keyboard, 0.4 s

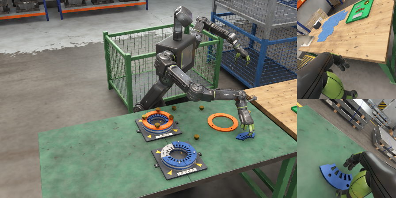R 595 1172 1495, 0 100 0, 29 0 -96, 58, tips 15 10 124, 24 84 126, 6 83 126, -10 40 66, -21 40 59. L 728 1049 2198, 1 100 0, -91 1 42, 58, tips 15 -10 124, 24 -84 126, 7 -83 125, -10 -40 66, -21 -40 59. Base. Camera 1217, -1 53 85, 100 1 0

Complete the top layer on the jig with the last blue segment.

R> a1 f1 s1 x1 L> x1
